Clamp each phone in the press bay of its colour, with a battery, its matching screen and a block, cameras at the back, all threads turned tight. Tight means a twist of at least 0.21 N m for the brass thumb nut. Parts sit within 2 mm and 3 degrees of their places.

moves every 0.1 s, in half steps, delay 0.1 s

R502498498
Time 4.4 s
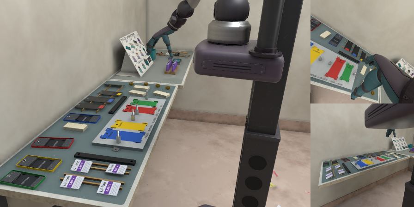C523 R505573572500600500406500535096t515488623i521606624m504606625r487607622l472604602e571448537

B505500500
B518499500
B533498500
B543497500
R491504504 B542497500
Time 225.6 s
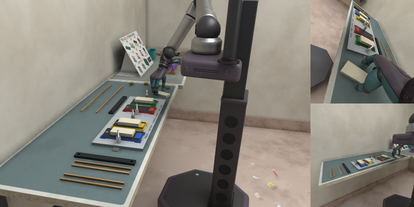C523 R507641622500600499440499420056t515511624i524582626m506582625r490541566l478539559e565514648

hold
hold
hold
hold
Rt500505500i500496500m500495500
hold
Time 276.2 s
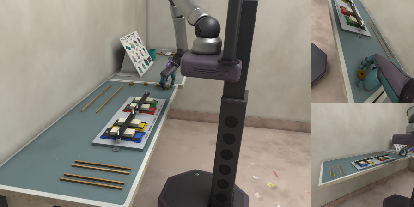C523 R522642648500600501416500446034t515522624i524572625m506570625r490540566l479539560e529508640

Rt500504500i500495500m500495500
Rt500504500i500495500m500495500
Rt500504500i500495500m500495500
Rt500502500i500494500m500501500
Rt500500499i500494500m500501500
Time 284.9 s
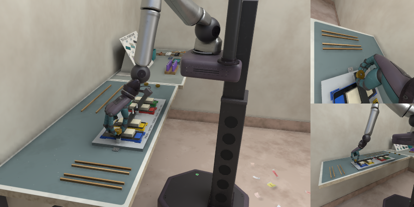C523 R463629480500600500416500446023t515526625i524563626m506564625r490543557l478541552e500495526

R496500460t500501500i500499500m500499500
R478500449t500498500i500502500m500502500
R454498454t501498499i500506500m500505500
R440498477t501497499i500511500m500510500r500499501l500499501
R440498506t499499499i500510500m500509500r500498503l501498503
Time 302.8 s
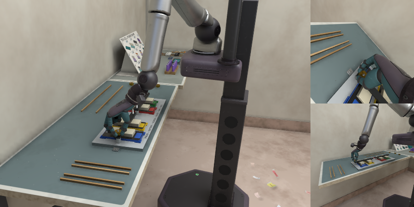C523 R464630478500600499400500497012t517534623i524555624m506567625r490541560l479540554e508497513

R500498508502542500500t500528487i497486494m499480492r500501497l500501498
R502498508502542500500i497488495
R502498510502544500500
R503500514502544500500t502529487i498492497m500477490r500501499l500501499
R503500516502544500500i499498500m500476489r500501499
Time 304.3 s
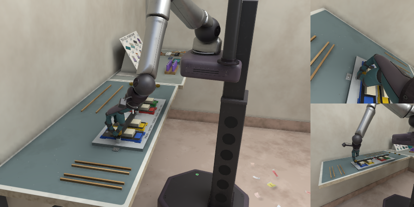C523 R461629477499600499410499543000t522547620i521553625m508563626r490543556l478542551e507502511

Ri498482492m498481491
R512498500
R512494500i492483493
R512490500t498520490i492482492m497482492
R513484502i493480491
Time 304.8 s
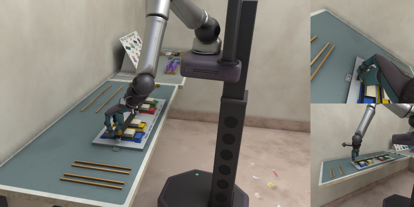C523 R461629477499600499410499543000t521548620i525554626m509561625r490543556l478542551e507502511

R513478502t499520489m497481491
R513474502i493479491
R513472502i494478490
R513480502t502519489
Rt504516491i495484492
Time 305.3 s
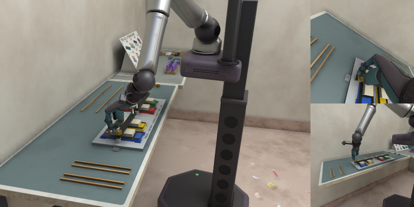C523 R462626477499600499410500543000t514553618i523546624m510559626r490543556l478542551e507499512

Ri496489494m496483491
Ri496489494
Ri497488494
hold
Rt505512494i498494497m496487493r500499501l500500501
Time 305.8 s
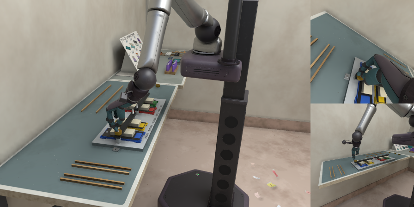C523 R463624477500600499410500543000t513553618i522545623m509558625r490543556l478542551e507498513

Rt503492502i502509502m498499498r500498504l501498504
Rt503471505i504524503m498514500r500498508l501498506
Rt502467505i503524503m499516501r500499505l501498506
Rt501473504i501516501m499515501l500499504
Ri499510499r500500502
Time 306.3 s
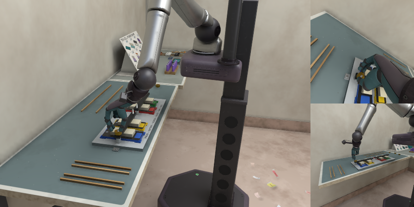C523 R463624477500600499410500543034t515522623i526569626m506573626r490541563l479539558e507498513

Rl500500502
Ri499504500r500500502
Rt500500501i499501500m501499500r500500502
hold
R502492502r500499501
R502482502
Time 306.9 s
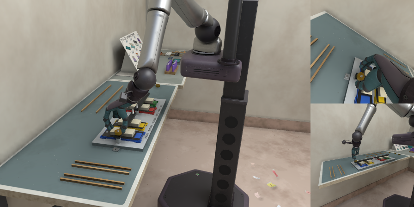C523 R463624477500600499410500543041t515518625i524574625m507575626r490541566l478539560e507498513

R502480502
R502484502
hold
hold
hold
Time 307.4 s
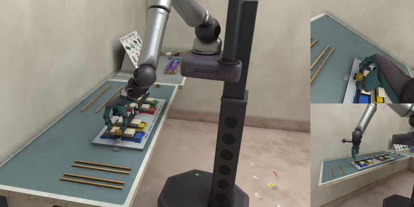C523 R463622477500600499410500543041t515519625i524574625m507575626r490540566l478539560e508497514

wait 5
R509498525
R514498550
R525498591500498500500
R531498622500494500500
R538498647500490500500e519450535
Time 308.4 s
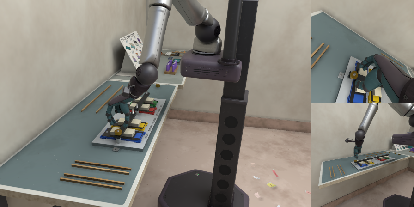C523 R465622488499600499409500542041t515519625i524574625m507575626r490540566l478539560e509492517

R541500661500486500500e521452534
R542500667500482500500e514458538
R545500671500480500500
R545500671502478498500
R547500670502476498500
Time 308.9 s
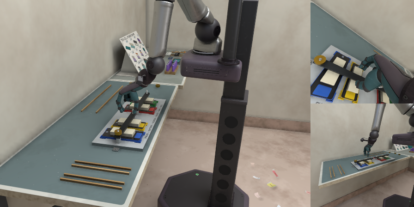C523 R472622520499600499405499531041t515519625i524574625m507575626r490540566l478539560e510484526

R546500668502476498500
R546500668500476500500
R546500666498474500500
R546500664498474498500
R545500662498474498500
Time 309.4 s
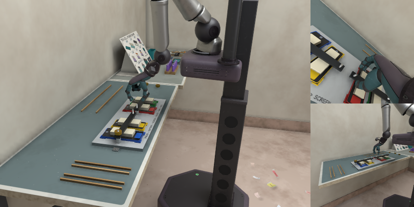C523 R480622554499600500401499515041t515519625i524574625m507575626r490540566l478539560e499483550

R547500662498474500500
R547498662500474500500
R547498664500474500500
R546500666500474500500
R546500668500474500500
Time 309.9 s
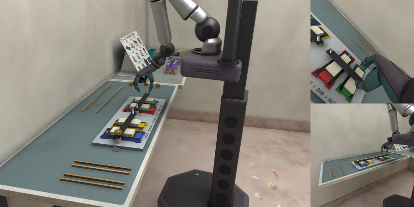C523 R488622585500600500400500498041t515519625i524574625m507575626r490540566l478539560e498485584

R546500668500474500500e555504632
R548500668500474500500e553508612
R548500668500476498500e546516597
R548500668500476498500e538524586
R548504668502478498500
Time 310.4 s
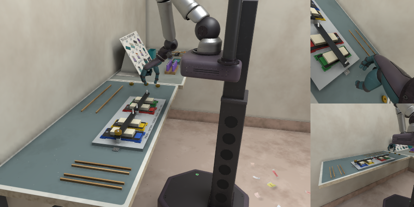C523 R496622619499600499402499482041t515519625i524574625m507575626r490540566l478539560e507487607

R548510668502480498500
R546520664500484500500
R544532658500488500500
R537550631500492500500
R529564600
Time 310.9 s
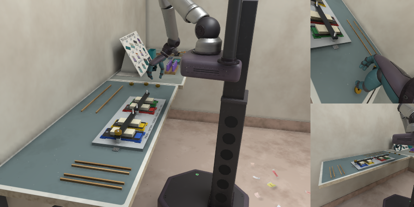C523 R504627650500600499404500471041t515519625i524574625m507575626r490540566l478539560e511499623

R516562558
R508548529
R504528509
hold
hold
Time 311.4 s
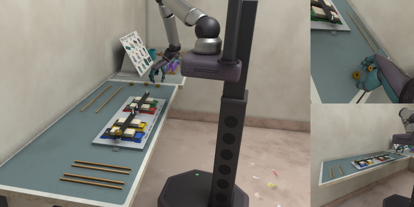C523 R506636658500600499404500470041t515519625i524574625m507575626r490540566l478539560e512509630

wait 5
R500500498
R499500496
hold
hold
hold
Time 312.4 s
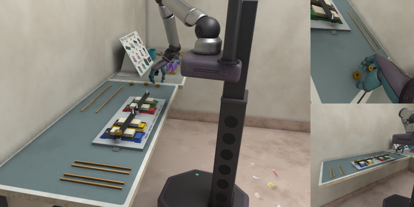C523 R506636658500600500404500470041t515519625i524574625m507575626r490540566l478539560e512509630

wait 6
R502514498500498500500
R503530495
R503536495
R503532495
R502522498
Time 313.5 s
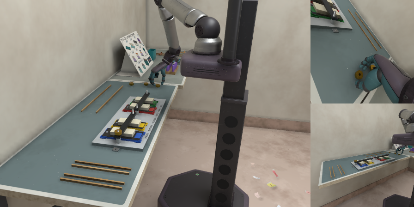C523 R506641657500600500405500470041t515519625i524574625m507575626r490540566l478539560e511513632

R502514498
hold
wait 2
Rt500506500i500495500m500494500
hold
Ri500495500m500494500
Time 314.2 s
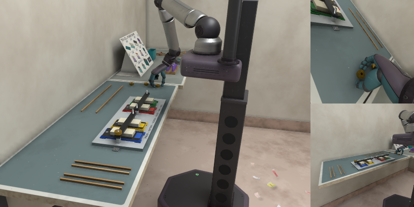C523 R506642657500600500405500470037t515520625i524572626m507572626r490540566l478539560e511514632

Rt500507500i500494500m500494500
Ri500495500m500494500
Rt500508499i500494500m500494500
Rt500509499i500494500m500494500
Rt500504499i500494500m500499499
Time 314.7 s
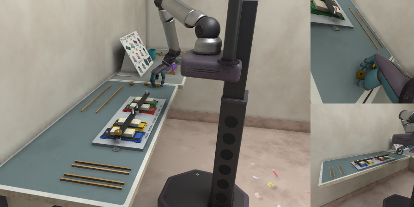C523 R506642657500600500405500470025t515524625i524564626m507563626r490540566l478539560e511514632

Rt500507498i499498499m499498498
Rt501512497i499497498m499496498r500501498l501500498
Rt501515497i499496498m500495498r500500497
Rr500500497l501500497
R500500498t501513497r500500497
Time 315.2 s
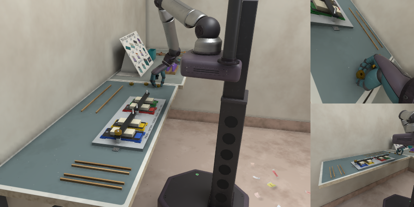C523 R506642657500600500405500470023t515525625i524563625m506562625r490540564l479539558e511514632

Rr500500497l501500497
hold
Rr500500497l500500498
Rl500500498
Rr499501497l500500498
hold
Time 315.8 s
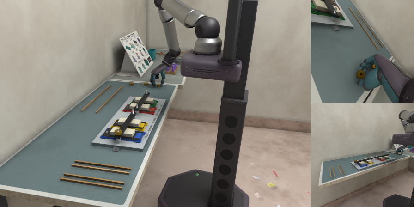C523 R506642657500600500405500470022t515525625i524563625m507562625r490540558l479539553e511514632

R500488498i499495498l500501499
R500468498
R498440488t501511498i499495499r500501499l500501499
R496412472t501509498m499496499r500502499l500501499
R488402441
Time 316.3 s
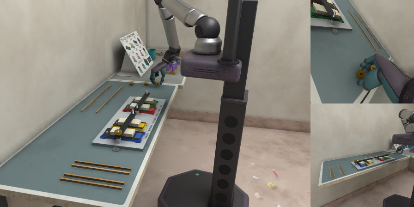C523 R505635656500600500405500470023t515526625i524563626m506563625r490542557l478541552e511508629

R479406406t500511498m500495499
R471426375i499494498m500495498
R467448356t501512497
R462468344r500501499l500501500
R463482340m500495498
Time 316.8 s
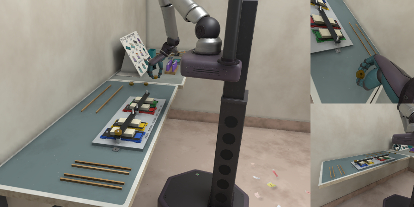C523 R500622634500600500405500470022t515526625i524563625m506562625r490543556l478541551e509490613

R463490340
R465494340
R465498340
R465498340
R465500340
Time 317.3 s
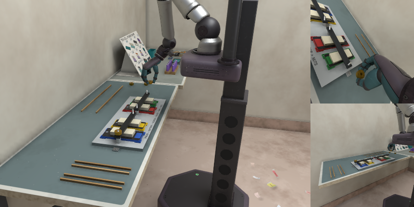C523 R492621603500600500405500470022t515526625i524563625m506562625r490543556l478542551e506484599

R465498340e461490400
R465498340t500511497
R466498342t500509498m500496498
R466500342t500511498m500495498
R466500344
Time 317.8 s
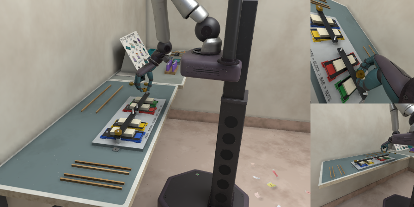C523 R484621571500600500405500470022t515525625i524563625m507562625r490543556l478542551e499482578

R468504353t500512497
R474508371t500509498i499495499m500497499
R480512400r500500501l501499500
R489516435r500499501
R493514467l501499501
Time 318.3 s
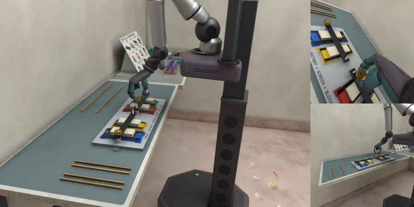C523 R479622547500600500405500470023t515526625i524563626m507563625r490543557l478541551e497483558

R499510486
hold
hold
hold
hold
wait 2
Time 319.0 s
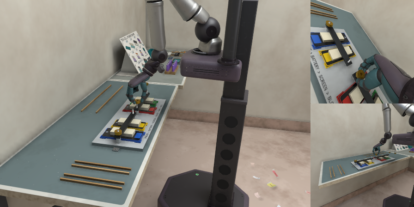C523 R479624546500600500405500470023t515526625i524563626m507563625r490542557l479541552e496485556

hold
hold
R503498504
R503498505
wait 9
R500500500
R496500501
R494502501
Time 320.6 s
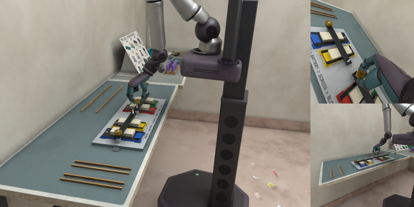C523 R479624546500600500405500470023t515526625i524563626m507563625r490542557l479541552e496485556

R496502501
R498504500
R500504500
R500504502e498506490
R502504502e498504490
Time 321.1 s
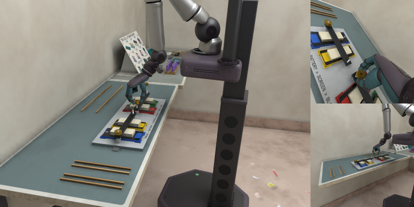C523 R478625546500600500405500470023t515526625i524563626m507563625r490542557l479541552e495486556

R502504502e496506493
R502504502
R502506502
R502510502
R502512502
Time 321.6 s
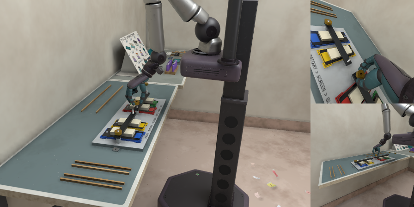C523 R478626546500600500405500470023t515526625i524563626m507563625r490542557l479541552e494488555

R502514502
R502512502
R502510502
R502506500
R502504500t502508498
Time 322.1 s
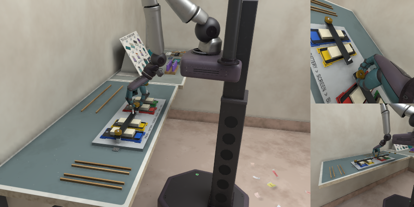C523 R478629546500600500405500470023t514525625i524563626m507563625r490542557l479541552e492490555

hold
Rt502510498m499496499
R502498502t501511498i499494498
Rr500501499l500501499
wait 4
R496500480t501507499i500497499m500498499
R486500462t500501500i500499500m500499500
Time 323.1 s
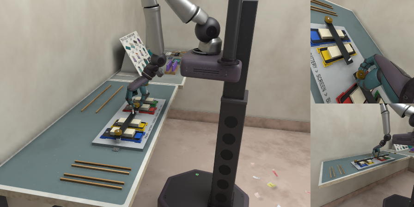C523 R478629546500600500405500470023t515525625i524563625m506562625r490543556l478542551e492490554

R464500454t500499500i500502500m500502500
R443500462500498500500t501499499i500506500m500504500
R437498490t501498499i500510500m500511500r500499501l500499501
R443498520t499501499i500510500m500511500r500500503l500500503
R468498543t496503499r500498506l500499504
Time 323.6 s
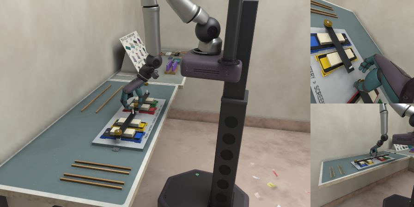C523 R470629540501600500405501469040t520514625i524569625m506570625r490543557l478541552e493490552

R497498556t491504499r500499503l501497504
R531500553r500497504l501498504
R558502535t487493500r500498503l501499504
R566504503t490486501r500499503
R556502472t496484502
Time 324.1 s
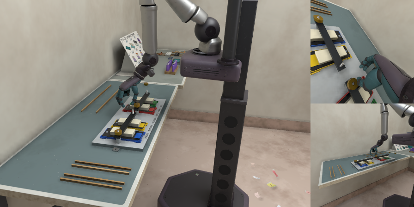C523 R471629548500600500405500470033t511526622i524574625m506575625r490539564l479539558e492490558

R523500452t500489501r500500502l500500501
R492500451t504498501r500501502
R462500465t506505501
R446498486t506507500
R447498513t504512500
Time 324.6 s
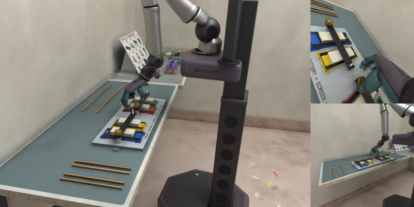C523 R473629540501600500405501469051t514509625i524574625m506575625r491540566l479539560e493490552

R459498537t500515499
R490498551t495513499
R519500555
R549500539t490500500
R564502516t492494501
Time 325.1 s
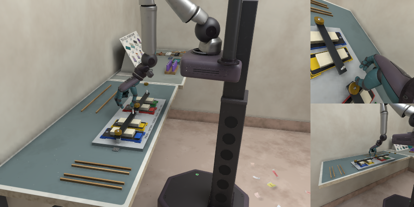C523 R468629546500600500405500470028t518532622i524574625m506575625r491540566l479539560e492489559

R558502484t495488502
R541502459t500484503
R508500447t505486502
R476500452t510493501
R452500475t511499501
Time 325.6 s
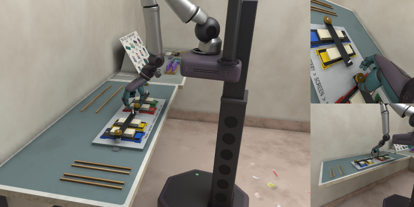C523 R475629542501600500405501469047t507513624i524574625m506575625r491540566l479539560e492490553

R443498499t509505500
R455498528t505510500
R475498548t499513500
R509498555t495512500
R537500552t488507500
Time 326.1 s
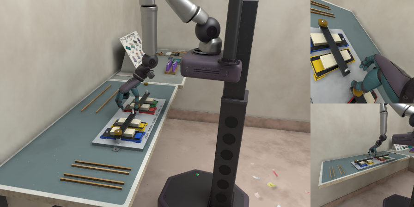C523 R467629543500600500405500469038t528521624i524574625m506575625r491540566l479539560e492489557

R559502527t486498500
R565504499t487488502
R551504471t491480503
R529506453t497474504e501506447
R498506451t502470505e505504454
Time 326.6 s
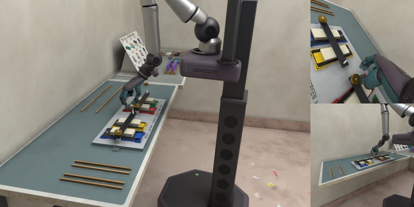C523 R473629546499600500405499470022t503538619i524574625m506575625r491540566l479539560e492490556

R476506460t511470505e504502471
R466506484t518472505e498502498
R467506509t527477505
R486506531t529484505
R509506543t530490503
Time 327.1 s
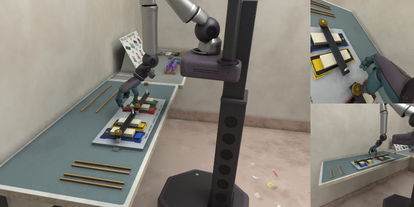C523 R467629542500600501405500468048t499511622i524574625m506575625r491540566l479539560e493489556

R539506539t529495501
R560506525t525496500
R567504497t521497500
R555502470t517501500
R523500454t500508500
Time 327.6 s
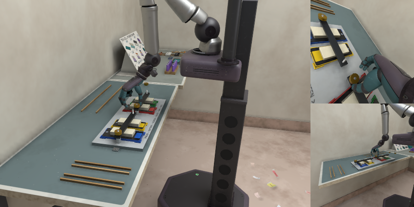C523 R474629547501600500405500468052t530507624i524574625m506575625r491540566l479539560e491490558

R494500452t486510500
R464500464t484509500
R450498484
R451498512t495503500
R462498536
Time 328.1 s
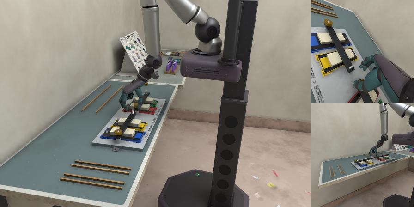C523 R471630539501600500405501469042t519518625i524574625m506575625r491540566l479539560e492490554

R488498551t493503499
R518498558t490501499
R547500541t490496500
R565502517t493491501
R560502484t497488501
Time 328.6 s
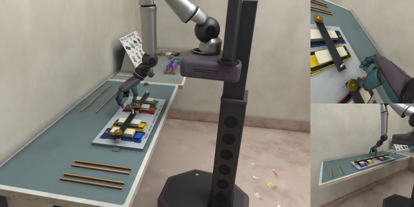C523 R470629547500600500405500470032t511528623i524574625m506575625r491540566l479539560e491490560

R541500461t501489501
R506500450t505493501
R476500454t507497501
R454500475t506501501
R445498499t506506500
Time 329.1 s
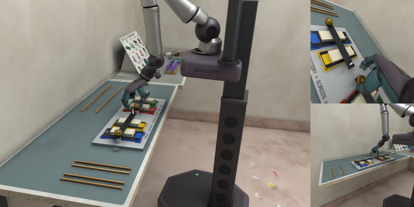C523 R475630541501600500405501469049t511510624i524574625m506575625r491540566l479539560e491491554

R454498526t503511500
R473498548t498514499
R505498556t493512499
R535498552t491505500
R559500527t489497501
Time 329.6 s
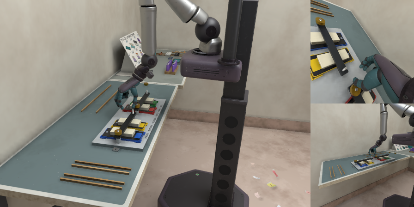C523 R467629545500600500405500470030t523529623i524574625m506575625r491540566l479539560e491490560

R566502501t489490502
R551504471t493483503
R531504451t500479503
R510502439t505482502
R491500436t514490502
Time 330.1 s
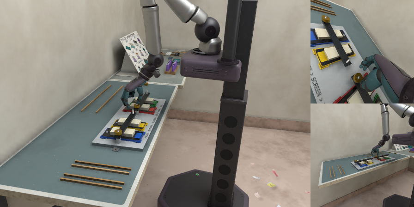C523 R475630544500600500405501469044t502516623i524574625m506575625r491540566l479539560e491491555

R459498457t513500501
R433498489t509503501
R430498539t503507500
R453498579t499507500
R507498593
